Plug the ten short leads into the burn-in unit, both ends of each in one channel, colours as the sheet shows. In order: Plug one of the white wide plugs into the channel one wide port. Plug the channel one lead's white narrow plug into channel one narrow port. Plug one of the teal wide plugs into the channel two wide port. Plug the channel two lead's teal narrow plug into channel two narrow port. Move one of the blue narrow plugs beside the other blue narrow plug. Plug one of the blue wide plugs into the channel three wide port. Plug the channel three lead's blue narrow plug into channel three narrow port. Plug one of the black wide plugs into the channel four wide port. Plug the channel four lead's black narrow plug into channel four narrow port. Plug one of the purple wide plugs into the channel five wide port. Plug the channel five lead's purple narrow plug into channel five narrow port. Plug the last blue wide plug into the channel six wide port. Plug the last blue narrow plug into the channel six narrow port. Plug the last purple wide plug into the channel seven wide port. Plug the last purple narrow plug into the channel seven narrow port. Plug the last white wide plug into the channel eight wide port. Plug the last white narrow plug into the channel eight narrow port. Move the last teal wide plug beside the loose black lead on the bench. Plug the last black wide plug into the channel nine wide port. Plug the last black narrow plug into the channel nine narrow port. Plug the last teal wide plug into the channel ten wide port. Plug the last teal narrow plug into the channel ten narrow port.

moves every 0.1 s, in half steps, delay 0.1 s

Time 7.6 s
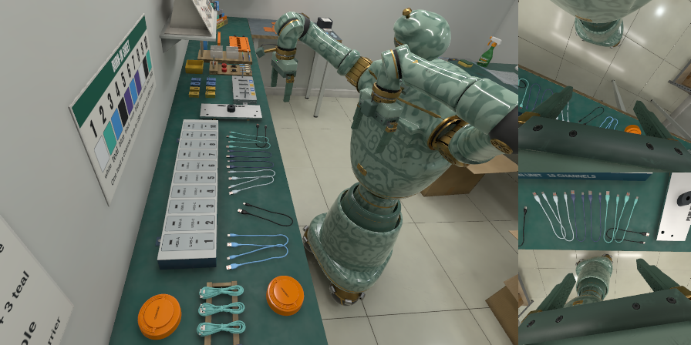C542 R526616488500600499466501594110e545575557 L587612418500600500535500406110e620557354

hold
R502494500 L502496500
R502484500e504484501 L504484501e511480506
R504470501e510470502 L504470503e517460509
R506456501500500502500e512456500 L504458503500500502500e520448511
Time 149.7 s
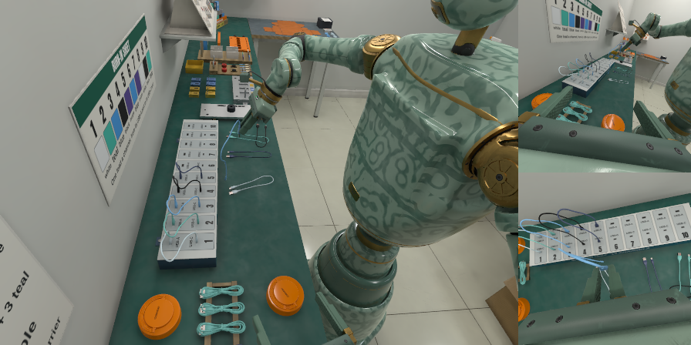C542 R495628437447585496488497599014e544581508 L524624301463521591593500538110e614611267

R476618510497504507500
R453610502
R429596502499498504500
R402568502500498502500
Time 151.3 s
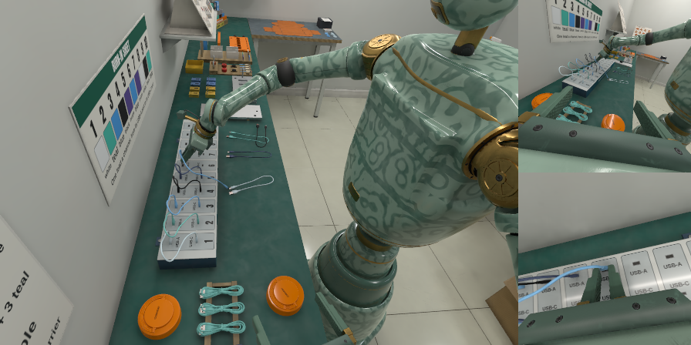C542 R447660441448585496490498599014e530594486 L524624301463521591593500537110e614611267

hold
hold
R500498498
hold
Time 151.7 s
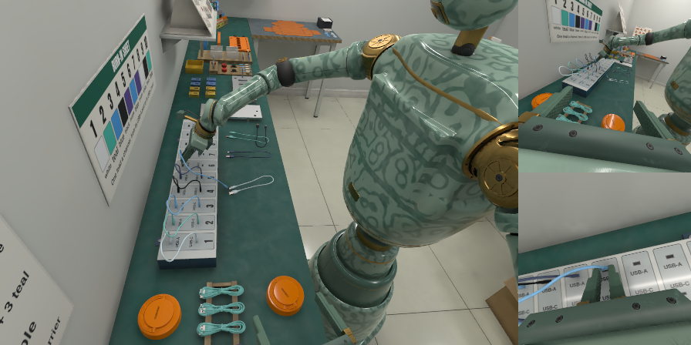C542 R447660440448585496490498599014e530594486 L524624301463521591593500538110e614611267

hold
hold
R502504500
R504510499498500498500
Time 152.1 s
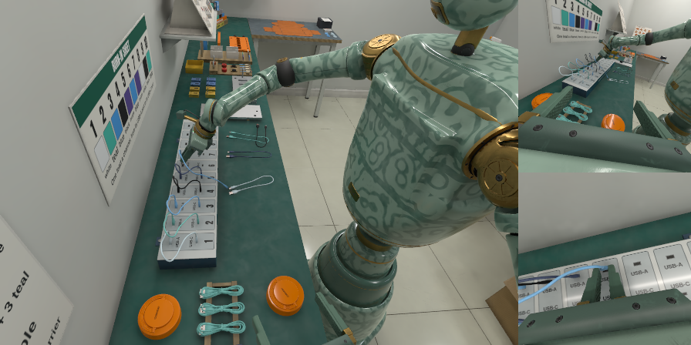C542 R447661440448585496490498599014e530594486 L524624301463521591593500537110e614611267

R502512500
R502512500
R502514500
R502514500
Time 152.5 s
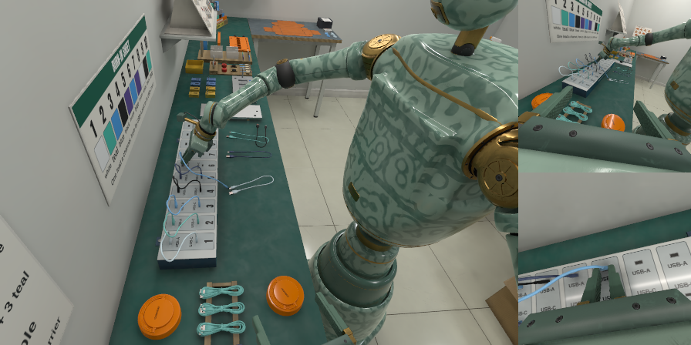C542 R447663440448585496490499599014e530595485 L524624301463521591593500537110e614611267

hold
hold
hold
R500518500
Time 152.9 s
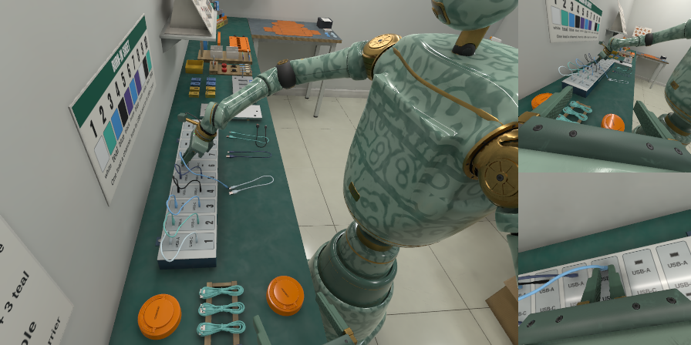C542 R447663440447585496490499599014e530596485 L524624301463521591593500537110e614611267

R500524500
R500530500
R500536500
R498532498
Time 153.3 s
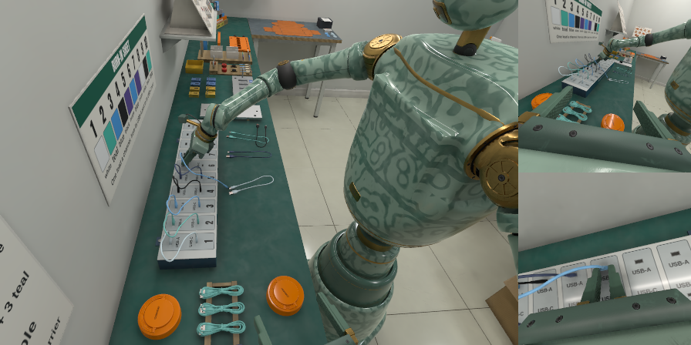C542 R447665440447585496490499599014e530597484 L524624301463521591593500538110e614611267

R502526500
hold
R500522500
R502512500
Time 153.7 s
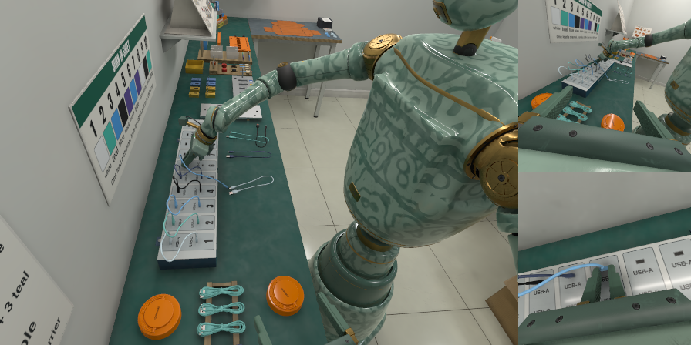C542 R447666440446584496490499599014e531597484 L524624301463521591593500537110e614611267

R502500500
R502498500
hold
hold
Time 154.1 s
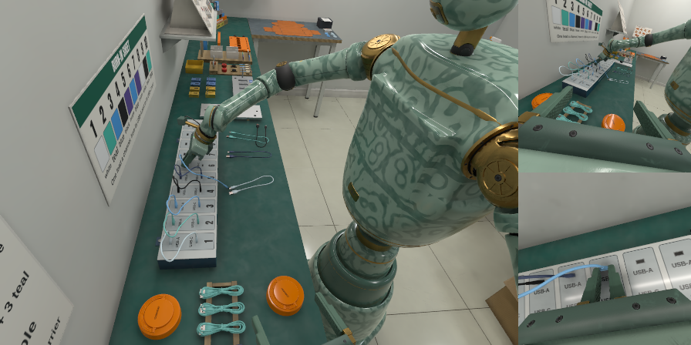C542 R447666440448585496490499599014e530597484 L524624301463521591593500538110e614611267

hold
R500498498500500498510
R502498498500500500509
R500498500500500500500
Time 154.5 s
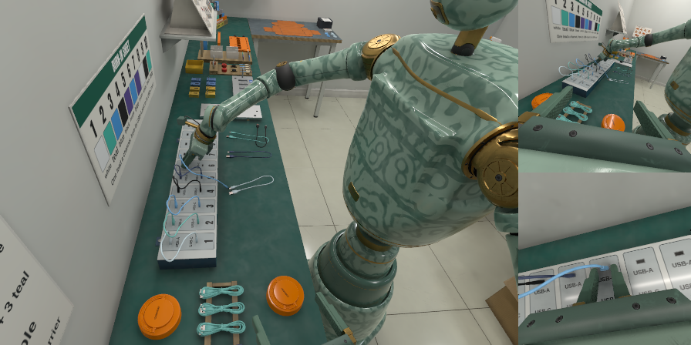C542 R447666440448586496490499599024e530597484 L524624301463521591593500537110e614611267

R500500502
R500496502
R509482502
R519460504
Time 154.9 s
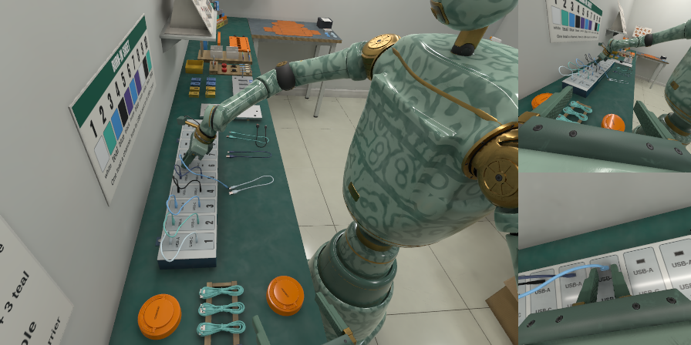C542 R448664440448585496490499599023e531596485 L524624301463521591593500537110e614611267

R530430505500500502500
R540408505e511456549
R561414496501492496500
R582440483503484487500
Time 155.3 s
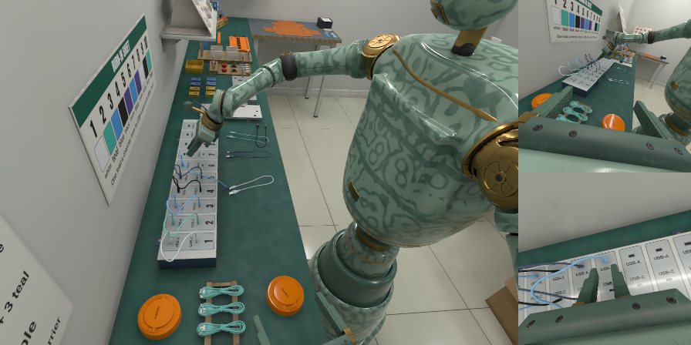C542 R456648440448585495488499599023e533589495 L524624301463521591593500537110e614611267

R598482472504476481500
R604518462503470479500
R603544458503468477500
R597556459501468477500
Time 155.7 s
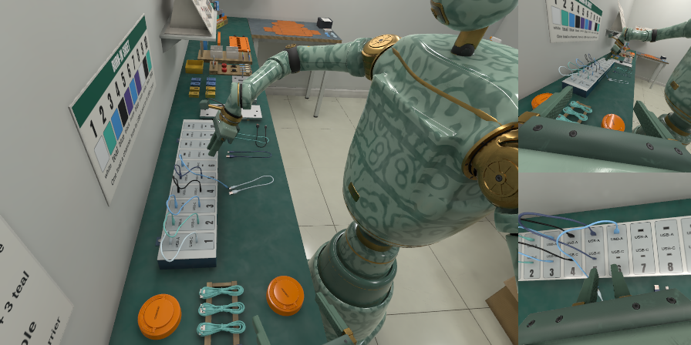C542 R477649433462592488469499595023e537587499 L524624301463521591593500537110e614611267

R576564466500474482500
R552564474499480486500
R523552484500488492500
R505534493
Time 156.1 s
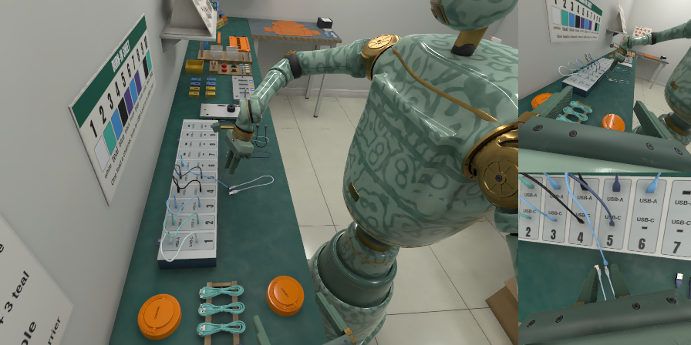C542 R488662427474595483455503589023e537593497 L524624301463521591593500537110e614611267

R500516498
hold
hold
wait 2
R494516499503496493496
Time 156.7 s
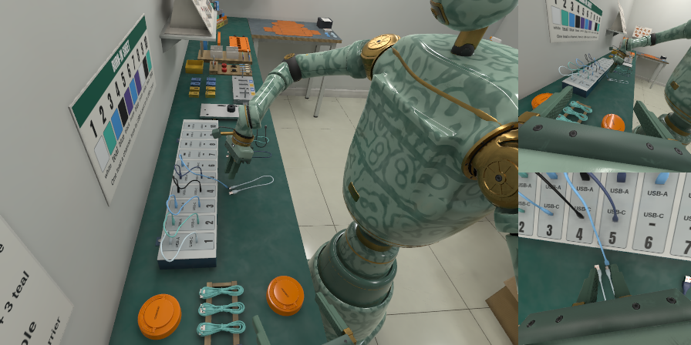C542 R488664427474595483455503589023e537594496 L524624301463521591593500537110e614611267

R487536497505494487500
R486550493506496488500
R488552492503498493500
R493540495
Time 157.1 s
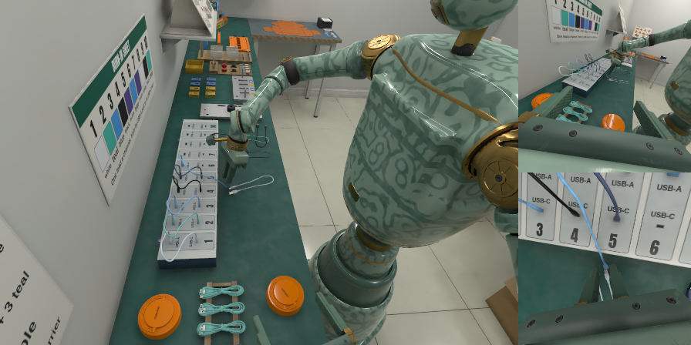C542 R485672426482597486453504588019e534597490 L524624301463521591593500538110e614611267

R497524497
R500512498
hold
hold
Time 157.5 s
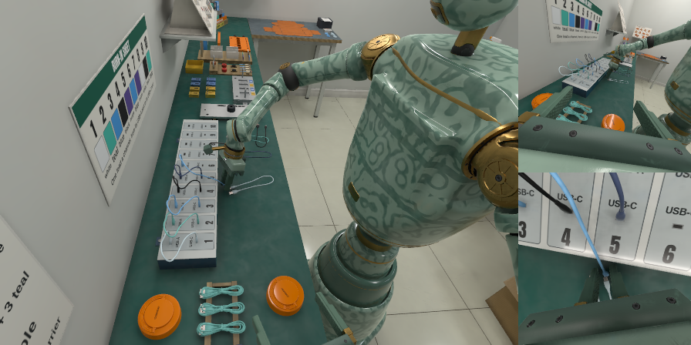C542 R485677426483597486452504588019e534599488 L524624301463521591593500537110e614611267

hold
R500498500500500500481
hold
hold
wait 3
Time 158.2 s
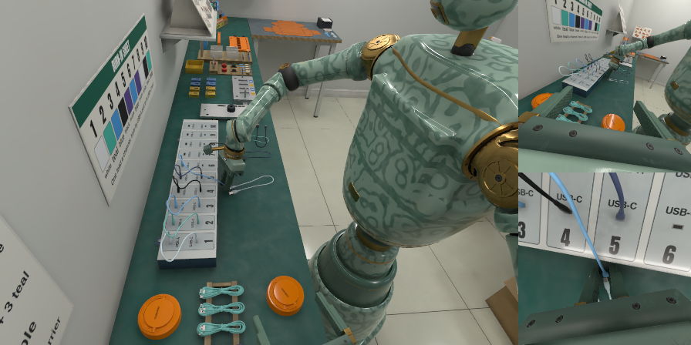C542 R485677426482597485452505588009e534599488 L524624301463521591593500537110e614611267

hold
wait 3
R501484504499504506500
R500468508499508513500
R497448515497514523500e514476536
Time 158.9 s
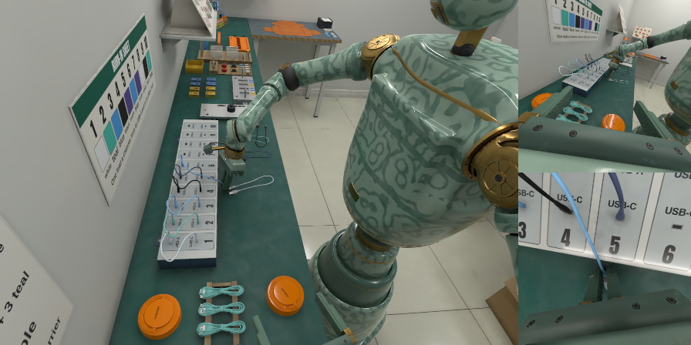C542 R484674426479597486454503589009e535598491 L524624301463521591593500537110e614611267

R492434518495520532500
R485428524492524537500
R476434528490524537500
R460448534490524539500
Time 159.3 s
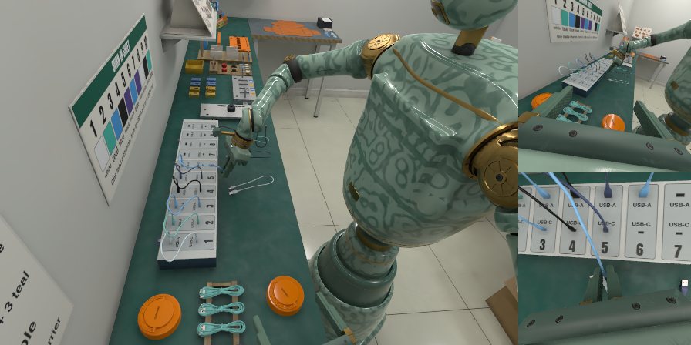C542 R483663429459590486465498594009e539594497 L524624301463521591593500537110e614611267

R447464539493524541500
R436480541493524541500
R431494540492522537500
R439512530494514526500
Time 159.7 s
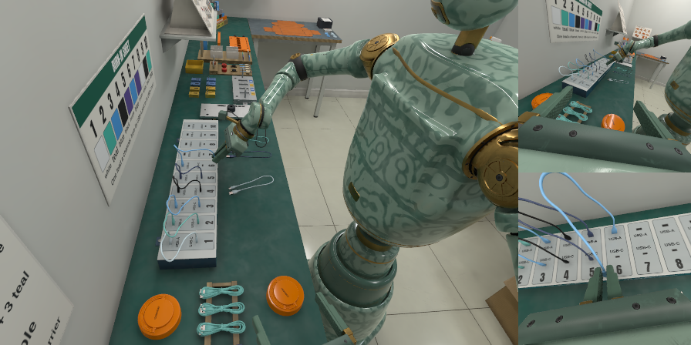C542 R472655437433574491482496598009e544595502 L524624301463521591593500537110e614611267

R451526519495508515500
R471528509498504509500
R488522503
R498514500e495502495
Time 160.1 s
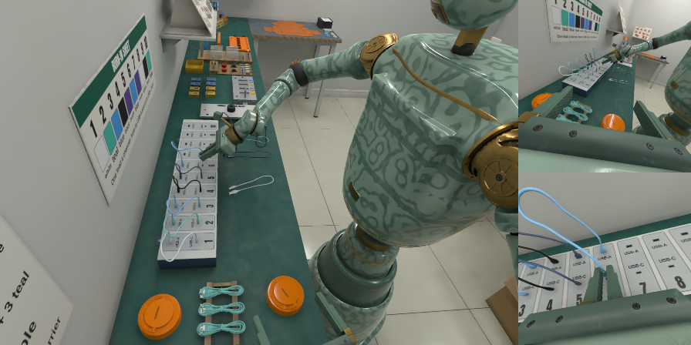C542 R462659442423564494490498599009e545600499 L524624301463521591593500538110e614611267

hold
hold
hold
hold
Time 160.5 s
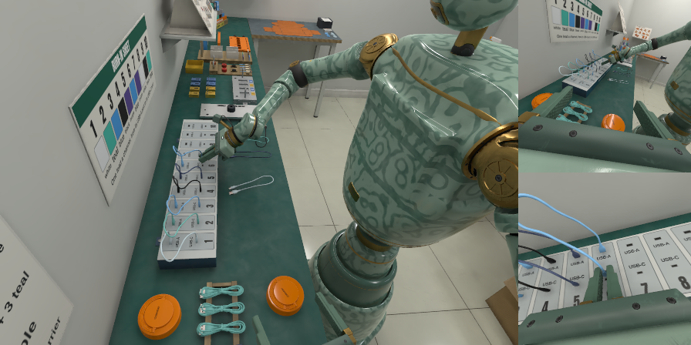C542 R462660442423564494490497599009e544600499 L524624301463521591593500537110e614611267

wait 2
R502506500502500498500
R502512500
R502516500502500498500
R502514500
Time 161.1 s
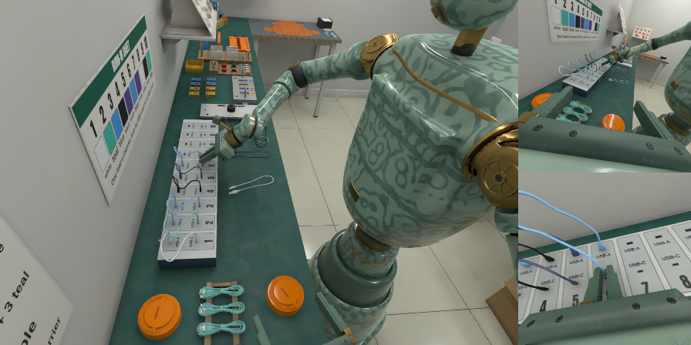C542 R462662441424565494490497599009e544601498 L524624301463521591593500538110e614611267

R500514502
R500514502
R500514502
hold
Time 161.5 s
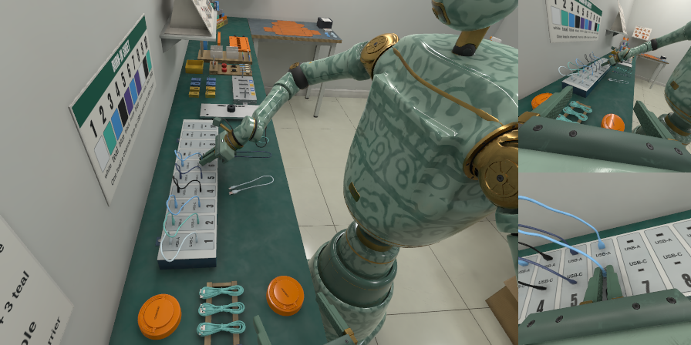C542 R462663441423564494490497599009e544601498 L524624301463521591593500537110e614611267

hold
R500518502
R500524502
R500528502
R500526500
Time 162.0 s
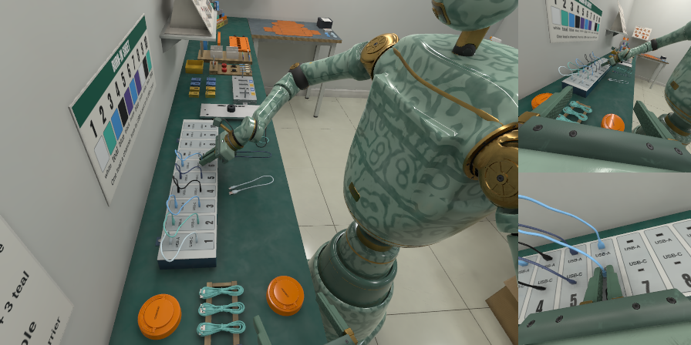C542 R462664442423564494490497599009e544602498 L524624301463521591593500537110e614611267

R500522500
R500520500
R500512500
R502504500
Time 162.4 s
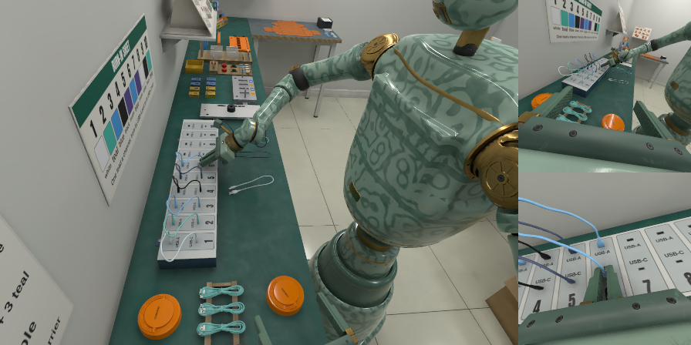C542 R462664442423563495490497599009e545602497 L524624301463521591593500537110e614611267

R502502500
hold
hold
hold
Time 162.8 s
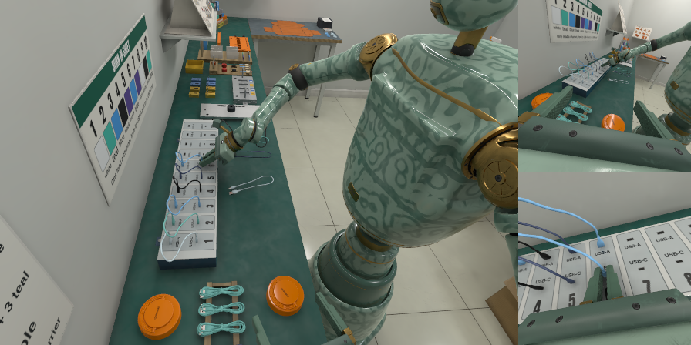C542 R462664442424564495490497599009e544602497 L524624301463521591593500538110e614611267

R502502500500500498514
hold
hold
hold
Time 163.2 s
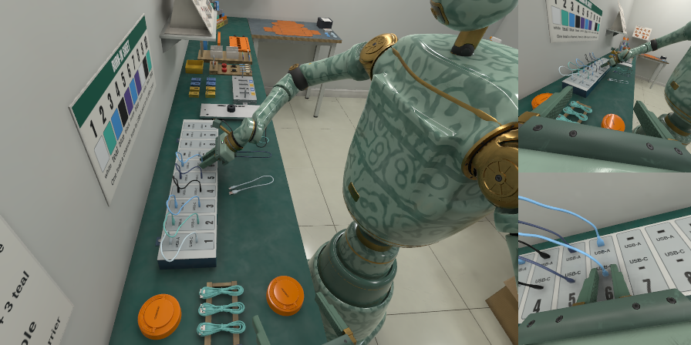C542 R462665441424565494490497599023e544602497 L524624301463521591593500538110e614611267

R502496502
R517484504502498502500
R536470506504496501500
R561454515515488501500
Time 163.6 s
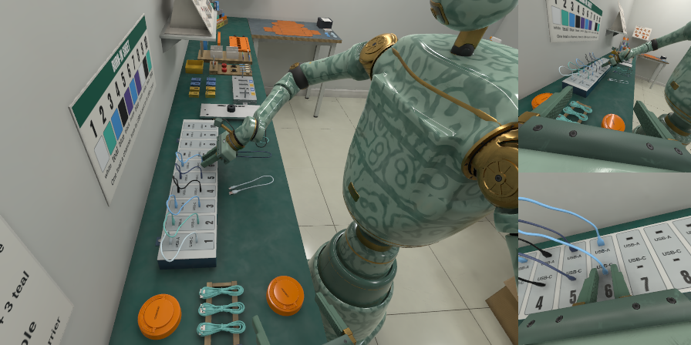C542 R466662442424565494489495599023e546601500 L524624301463521591593500537110e614611267

R579442521529476502500e528450553
R578448527544462502500
R564460529552454505500
R548472530557450506500
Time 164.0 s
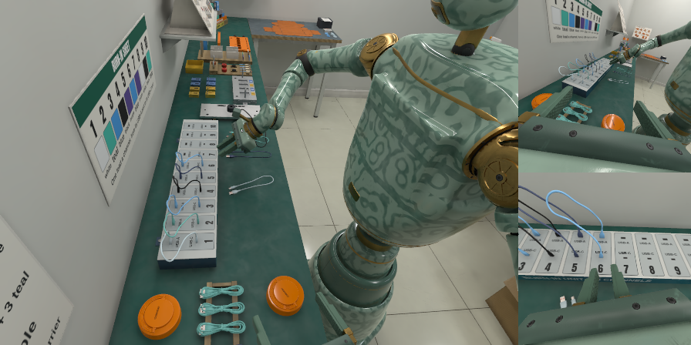C542 R481651447425565494466469589023e552590510 L524624301463521591593500537110e614611267

R535480529559448507500
R527488529559448509500
R521490528558450511500
R518492527558450511500
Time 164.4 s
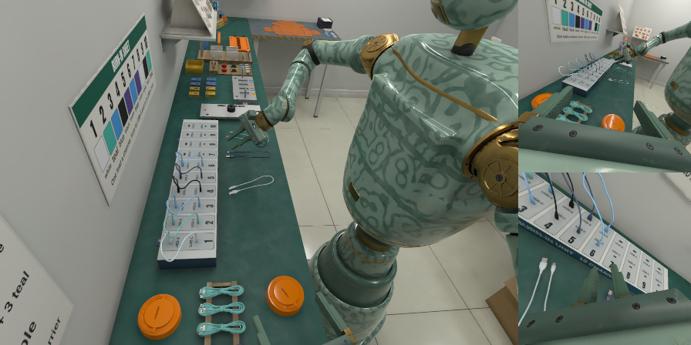C542 R486648452424565494444439556023e556585515 L524624301463521591593500537110e614611267

R516492527560450511500
R514494527562450511500
R513496528560452511500
R510498526560452511500
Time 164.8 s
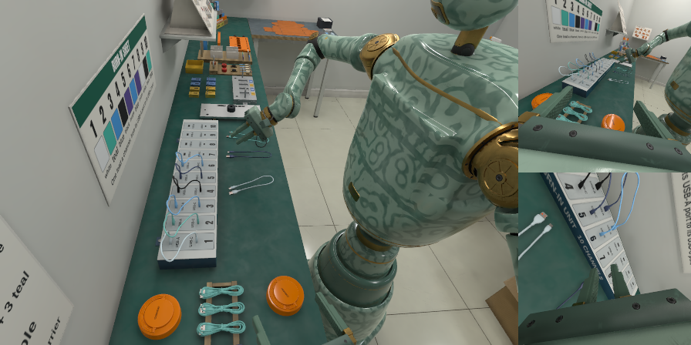C542 R490647458422562493437422503023e560580518 L524624301463521591593500537110e614611267

R510498526560452513500
R510500526562454512500
R512504526562454512500
R510508526562454512500
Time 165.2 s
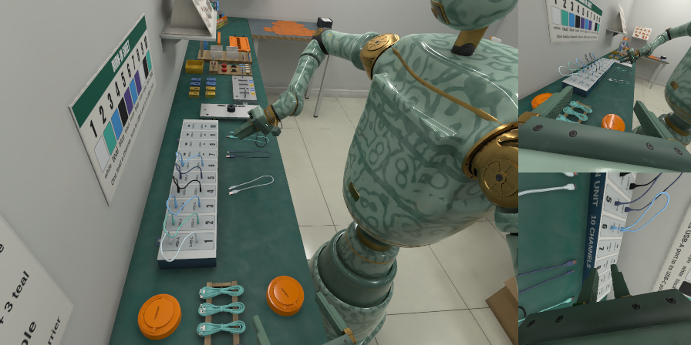C542 R492647464420559493454432443023e565576521 L524624301463521591593500537110e614611267

R510514524562454511500
R508522525562456512500
R505532523562456512500
R502550520562458512500
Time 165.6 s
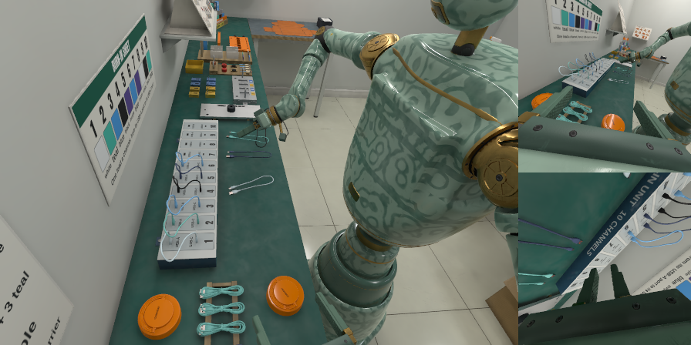C542 R494651469418556493483464408023e567576522 L524624301463521591593500537110e614611267

R498566517558460511500e474526485
R492574512547468510500
R490572509535478509500
R491558504521488503500
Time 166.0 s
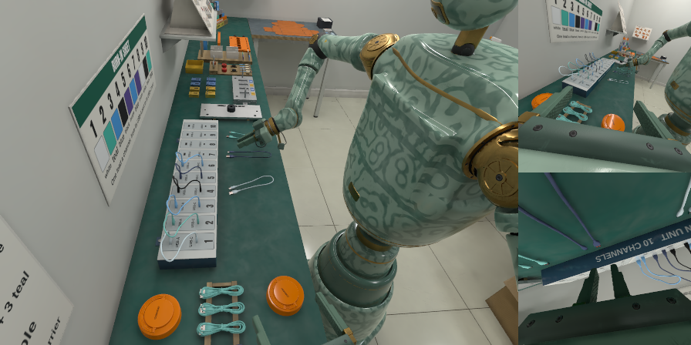C542 R492666472416553492508498400023e561583518 L524624301463521591593500538110e614611267

R492536502
R496516501
R500506500500500500500
R502500500
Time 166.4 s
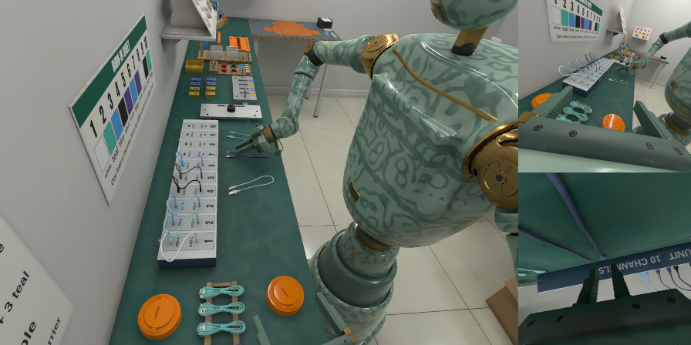C542 R491671472416553492510502401023e559586516 L524624301463521591593500537110e614611267

hold
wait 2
R494506499
R485516499
R481522498500502500500
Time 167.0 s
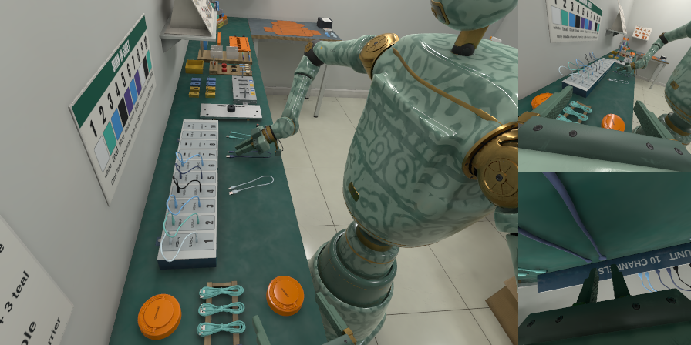C542 R490672472416553492510502401023e558587515 L524624301463521591593500537110e614611267

R482524500
R485518499
R492512500
hold
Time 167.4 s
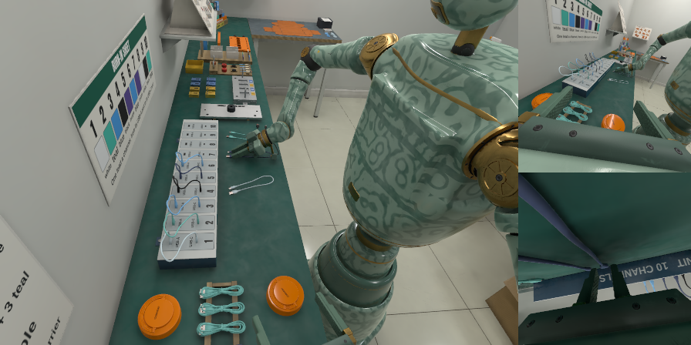C542 R487676472415553493510502400023e556590513 L524624301463521591593500538110e614611267

R500502500
hold
hold
R500500500500500500477
hold
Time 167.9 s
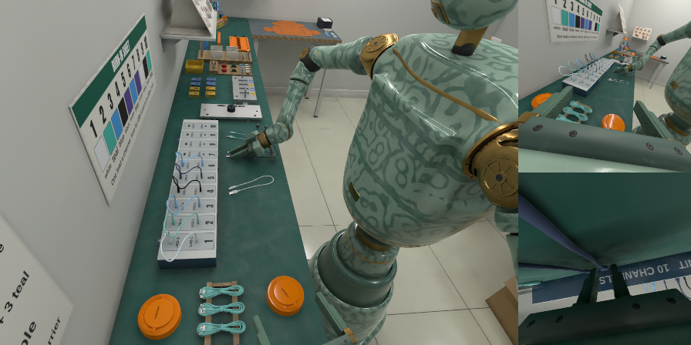C542 R487677472415553493510502400023e556590513 L524624301463521591593500537110e614611267

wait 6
R500500502
hold
hold
R500478500
R500452498498502498500
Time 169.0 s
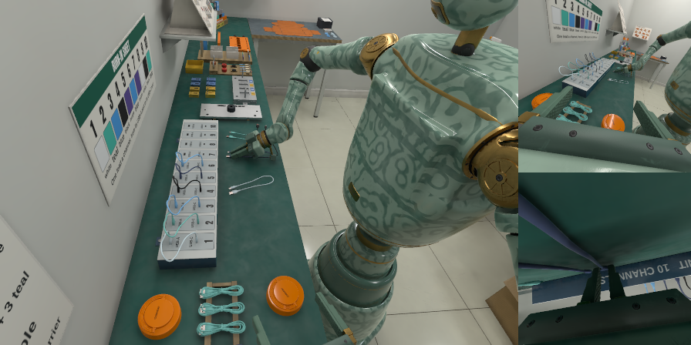C542 R487677472415553493510502400014e556589513 L524624301463521591593500538110e614611267

R500426498482514494500
R500414500464530488500
R500412500451542484500
R502420500445548484500
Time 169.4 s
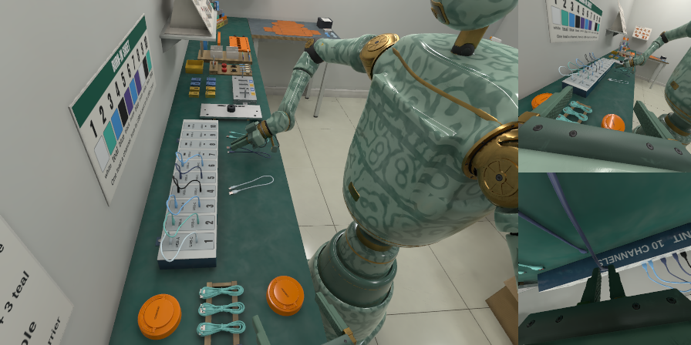C542 R487661472418557496494485401014e561580519 L524624301463521591593500537110e614611267

R502428500445552484500
R502432500445552486500
R502434500445554486500
R502438500445556486500
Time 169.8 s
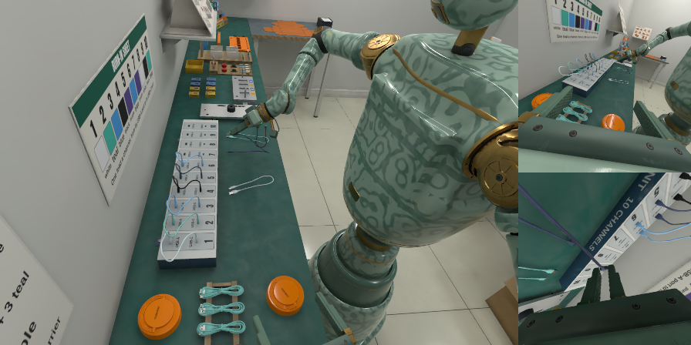C542 R487646472424565501457451424014e565573521 L524624301463521591593500537110e614611267

R500442500448558487500
R500444500448560487500
R500446500450560489500
R500450500451560491500
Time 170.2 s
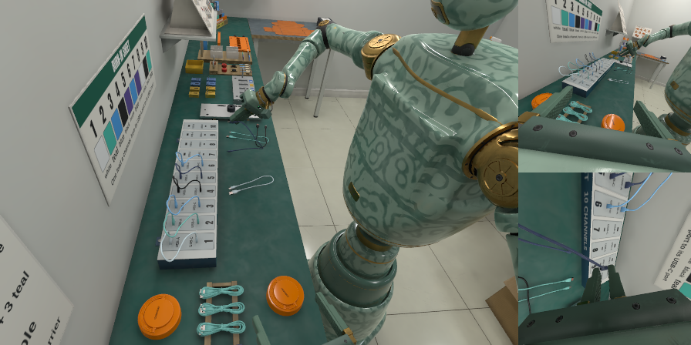C542 R487634472431572506429435472014e566570522 L524624301463521591593500537110e614611267

R500452498451562491500
R500454498451562491500
R500454498453564492500
R500456498453564492500
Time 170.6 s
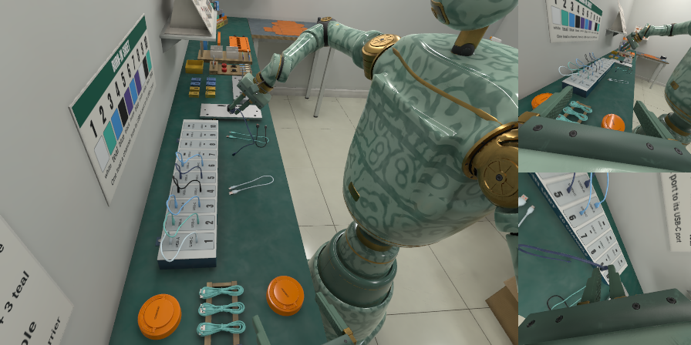C542 R487624471438578509426439529014e565568522 L524624301463521591593500537110e614611267

R500458498453564492500e487486497
R503460495454566494500
R506464490454566494500
R511474483452564495500
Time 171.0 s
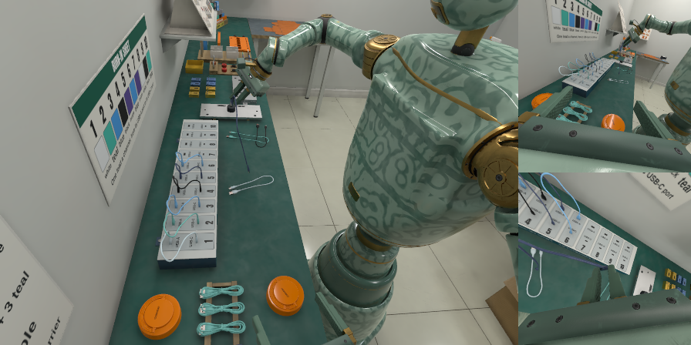C542 R487616471445583509446456572014e563566521 L524624301463521591593500538110e614611267

R519496473450558495500
R527528465448550497500
R524572472462532503500
R517606484477516505500
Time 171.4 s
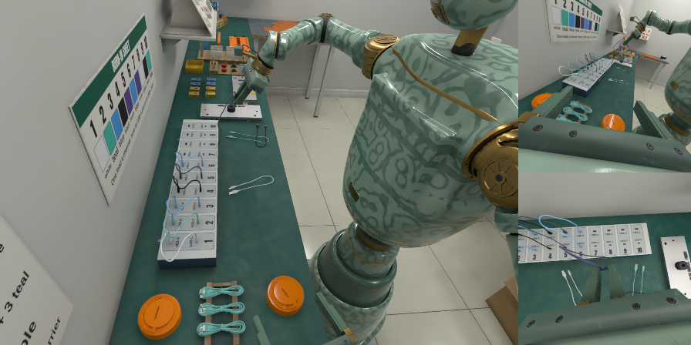C542 R491617465449586500486491599014e564567521 L524624301463521591593500537110e614611267

R502624491489506507500
R484626493497502507500
R459616491
R434602488499498504500e440546462
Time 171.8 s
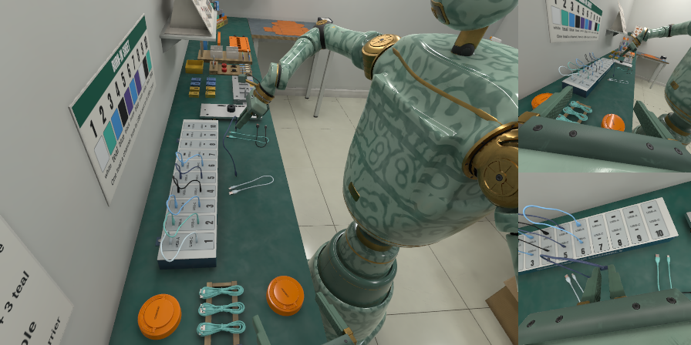C542 R490643463445584497491497600014e559575519 L524624301463521591593500538110e614611267

R406574484500498502500
R385542481502498500500
R376518479502500498500
R374506479502500498500
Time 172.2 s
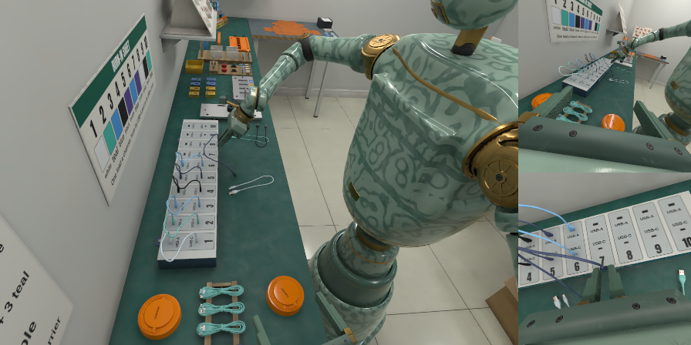C542 R473656460445584497490498599014e548581511 L524624301463521591593500538110e614611267

R387504483502498498500
R409508486
R437512492
R464514496
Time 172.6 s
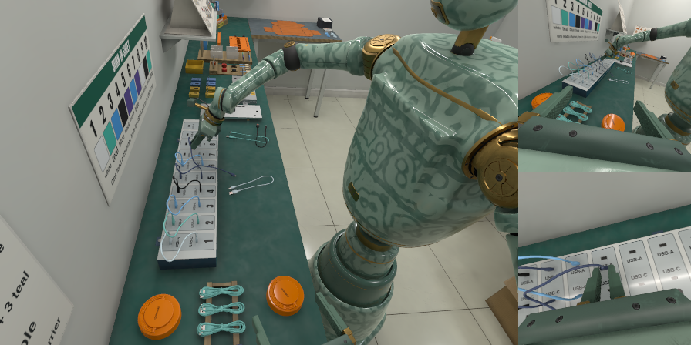C542 R450658457448585496490498599014e534585497 L524624301463521591593500538110e614611267

R485510499
hold
hold
R500498500
